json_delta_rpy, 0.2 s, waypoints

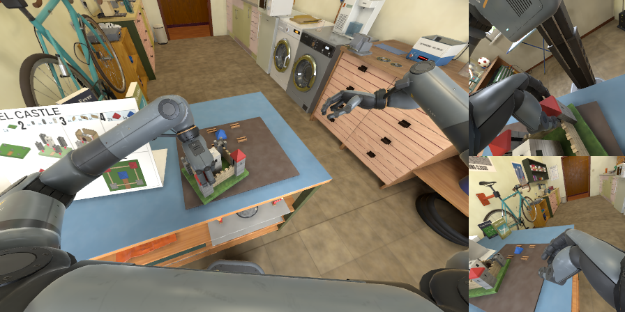R 634 -317 234, -28 74 -61, 93 35 1, 16, tips 17 30 123, 25 63 124, 6 63 125, -13 40 67. L 389 127 143, 1 -2 -100, 77 64 -1, 38, tips 17 -20 123, 26 -74 124, 6 -74 124, -14 -43 56. Base. Head 3 52. Camera 125 4 591, 62 4 -78, 6 -100 0

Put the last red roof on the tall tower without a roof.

{"right": {"position": {"x": 0.8, "y": -0.1, "z": -0.1}, "grip": 0.17, "thumb": {"thumb_x": -0.1, "thumb_y": -0.1, "thumb_z": -0.2}, "index": {"index_x": 0.5, "index_y": 0.5, "index_z": 0.0}, "middle": {"middle_x": 0.0, "middle_y": 0.1, "middle_z": 0.0}, "ring": {"ring_x": -0.2, "ring_y": 0.5, "ring_z": -0.4}}, "left": {"position": {"x": 0.2, "y": -0.1, "z": -1.4}, "rotation": {"roll": 0.1, "pitch": 0.2, "yaw": 0.0}, "grip": 0.41, "thumb": {"thumb_x": 0.0, "thumb_y": 1.2, "thumb_z": 0.0}, "index": {"index_x": 0.0, "index_y": -1.1, "index_z": -0.1}, "middle": {"middle_x": 0.0, "middle_y": -1.0, "middle_z": 0.0}, "ring": {"ring_x": 0.1, "ring_y": 0.4, "ring_z": 0.0}}}
